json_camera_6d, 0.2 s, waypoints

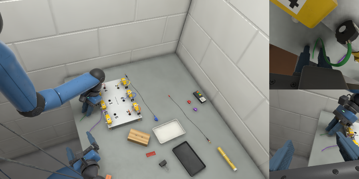R -233 225 895, -46 -50 73, 79 -61 8, 94. L -249 117 1103, -33 80 50, 79 52 -32, 22. Base. Camera 983, 8 -61 -79
{"right": {"position": [-0.233, 0.225, 0.895], "rotation": [-0.408, -0.609, -0.680, 0.786, -0.614, 0.078], "gripper": 0.094}, "left": {"position": [-0.249, 0.117, 1.103], "rotation": [0.519, -0.284, 0.806, 0.789, 0.522, -0.324], "gripper": 0.022}, "base": [0.000, 0.000, 0.000]}

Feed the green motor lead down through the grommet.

{"right": {"position": [-0.232, 0.225, 0.895], "rotation": [-0.405, -0.613, -0.678, 0.789, -0.609, 0.079], "gripper": 0.094}, "left": {"position": [-0.249, 0.120, 1.106], "rotation": [0.516, -0.289, 0.807, 0.793, 0.519, -0.321], "gripper": 0.022}, "base": [0.000, 0.000, 0.000]}
